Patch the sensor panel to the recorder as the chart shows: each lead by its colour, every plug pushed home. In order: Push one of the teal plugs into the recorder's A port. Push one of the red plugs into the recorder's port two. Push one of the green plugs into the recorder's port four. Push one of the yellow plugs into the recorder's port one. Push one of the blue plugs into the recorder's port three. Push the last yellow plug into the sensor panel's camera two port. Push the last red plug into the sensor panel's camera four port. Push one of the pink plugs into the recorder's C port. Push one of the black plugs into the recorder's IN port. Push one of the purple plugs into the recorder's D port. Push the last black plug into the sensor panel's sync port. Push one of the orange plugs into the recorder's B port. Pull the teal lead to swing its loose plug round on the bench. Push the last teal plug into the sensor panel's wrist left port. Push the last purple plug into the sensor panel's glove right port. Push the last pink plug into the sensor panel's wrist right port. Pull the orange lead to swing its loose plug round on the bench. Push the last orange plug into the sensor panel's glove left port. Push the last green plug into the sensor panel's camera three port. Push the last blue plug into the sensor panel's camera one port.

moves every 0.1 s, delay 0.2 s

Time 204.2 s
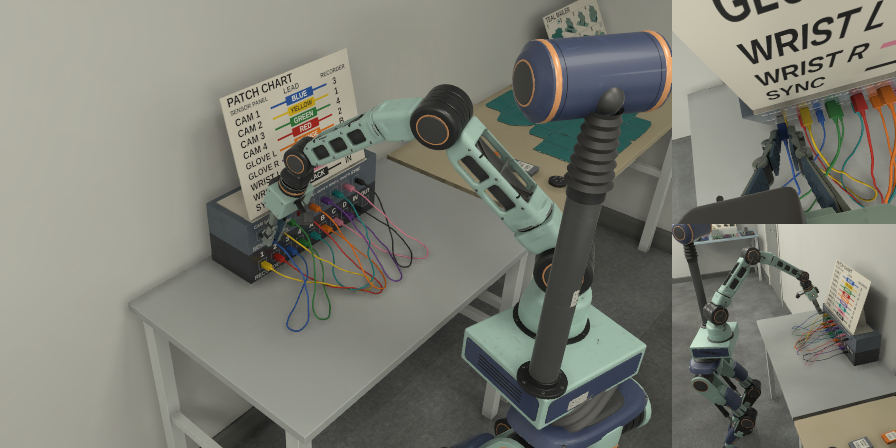C534 R464750602471592526568500574014e548642541

R496500503
R496501504
R496501505
R495501505500500500500
R495501505
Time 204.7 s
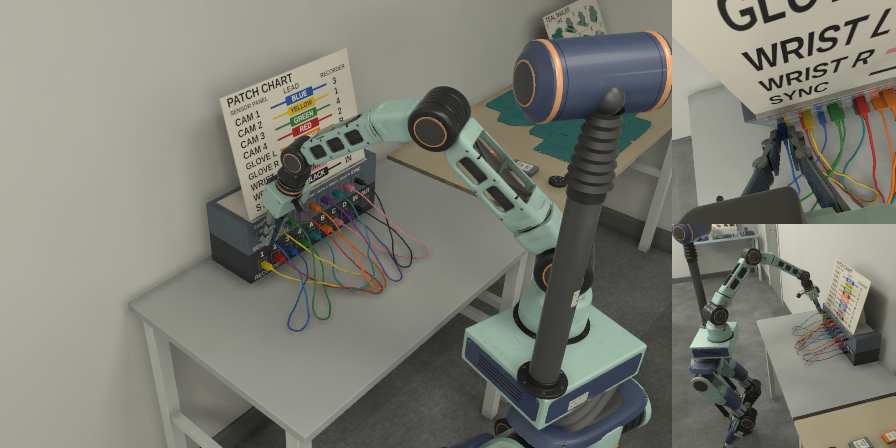C534 R462750602471592526568500574014e547643542

R494501506
R493501507
R492501508
R493501507
R491501508
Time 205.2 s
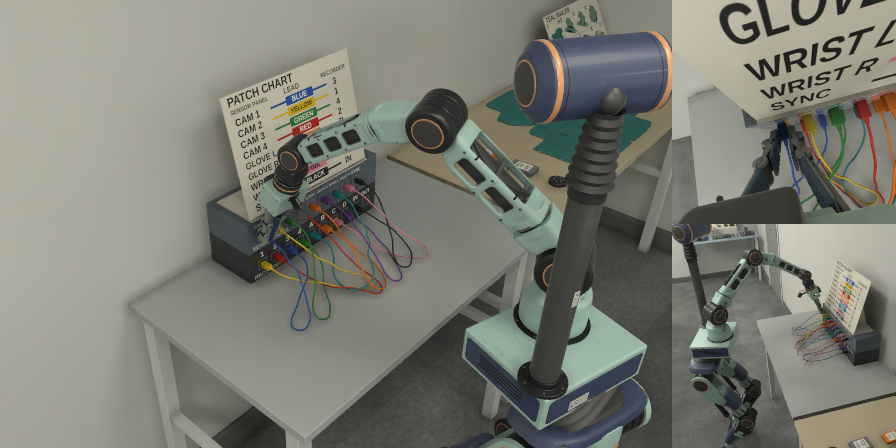C534 R461750604472592526568500574014e546645543

R490501509
R489502509
hold
R499502501501500501500
hold
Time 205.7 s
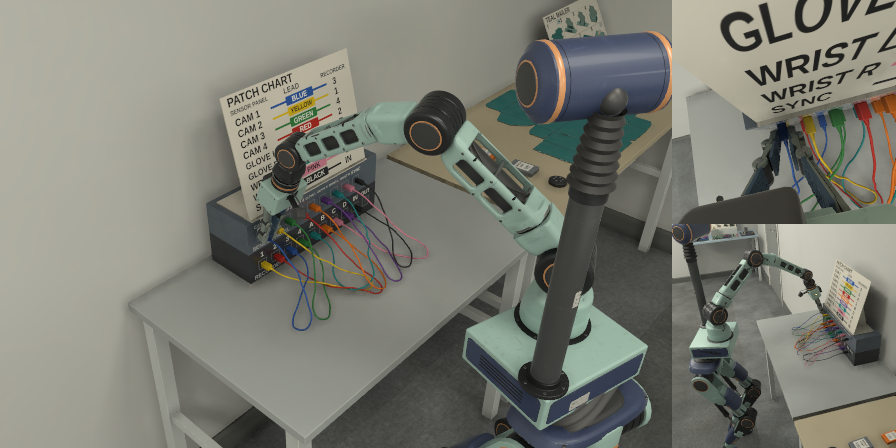C534 R461750604473593525568500574014e545646544

hold
hold
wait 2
R500501500
hold
hold
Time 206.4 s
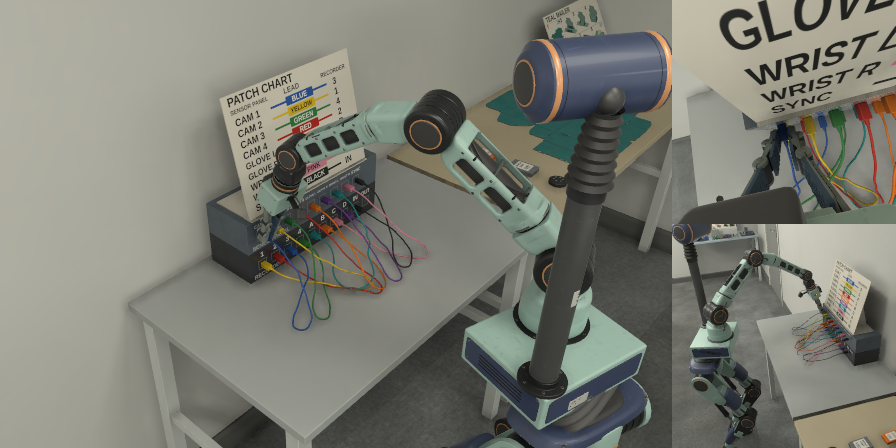C534 R461750604472593525568500574014e545645543

hold
R499501500501500501514
R499501501502500503500
hold
R500499500
R502495498
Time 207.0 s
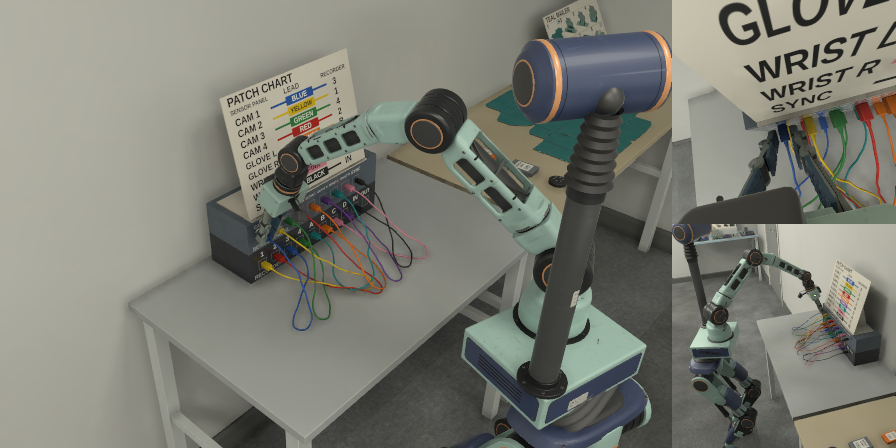C534 R461751604470592527568500574022e546645543

R505489497
R510477494
R516465492
R526457492
R534453493500500500512
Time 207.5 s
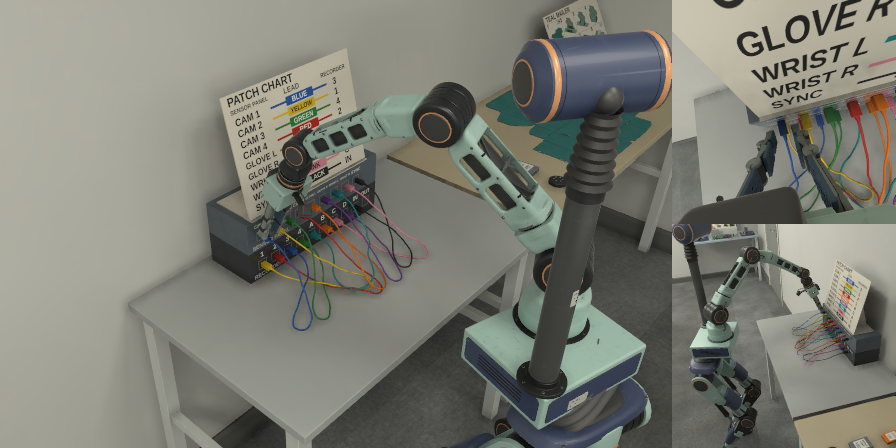C534 R463746603470591527568500574028e549641541

R538452495
R540452496
R540454497
R540454496
R539455496
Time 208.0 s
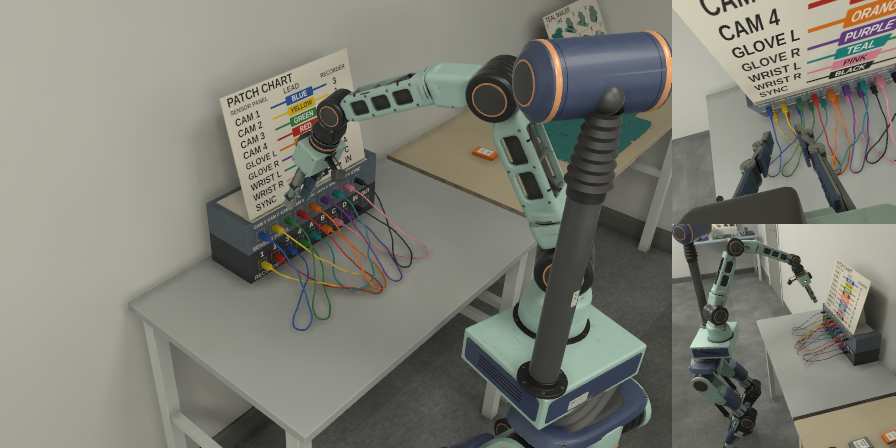C534 R480721599469591528568501574040e570625534

R537457497
R530466498
R521476499
R510488500
hold
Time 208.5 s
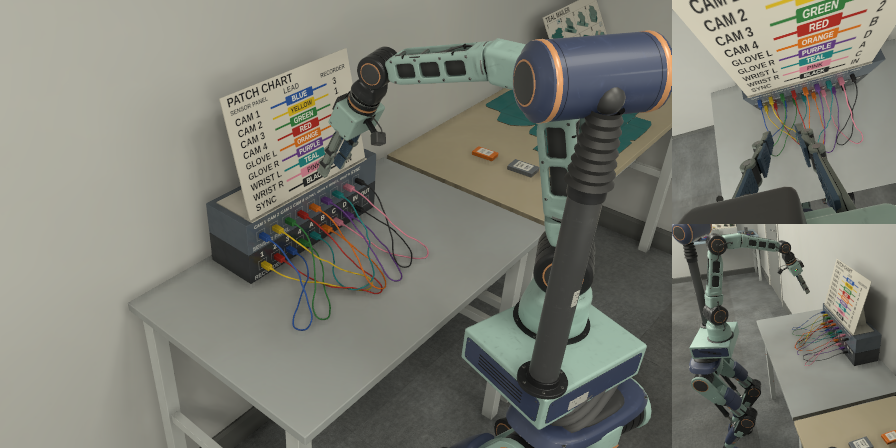C534 R501697597468591528567501574040e592617528

hold
hold
R500500500
hold
hold
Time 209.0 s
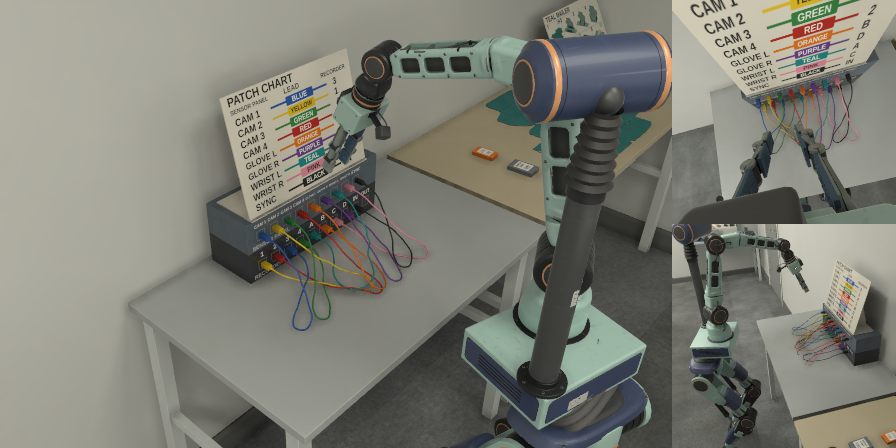C534 R502695597469591527568501574040e594617527

hold
hold
hold
hold
hold
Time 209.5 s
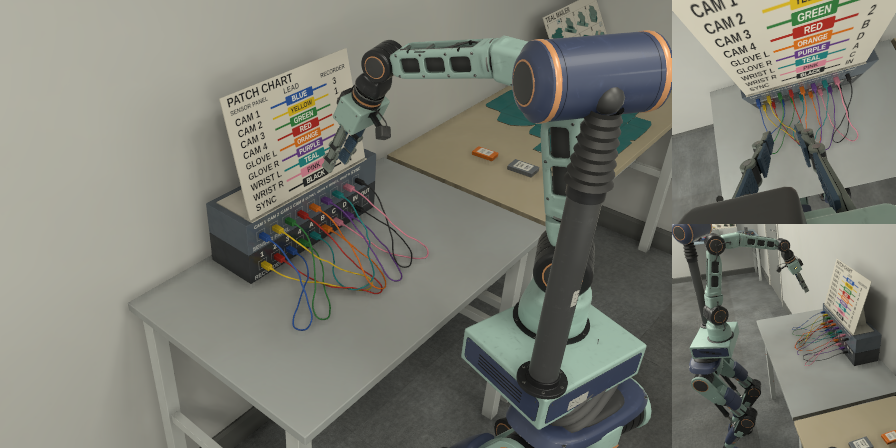C534 R502695597469591527568501574040e594617527

done
